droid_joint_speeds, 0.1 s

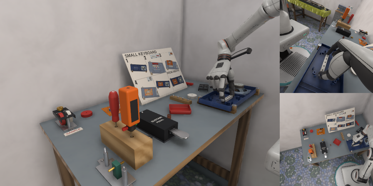R joints 23 24 101 -8 106 -154, 455 -81 39, -29 -2 -96, -8 100 1, 59, tips 21 12 176, 21 119 178, 9 64 89, -14 60 79, -31 60 72. Torso joints 441. Camera 55 762 364, 77 -55 -33, -59 -80 -4

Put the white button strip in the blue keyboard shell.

[0.02, -0.05, -0.06, -0.08, 0.14, -0.04, 0.68, 0.000, 0.000, 0.000, 0.000, 0.000, 0.000, 0.000, 0.000, 0.000, 0.000, 0.000, 0.000, 0.000, 0.000, 0.000, 0.000]
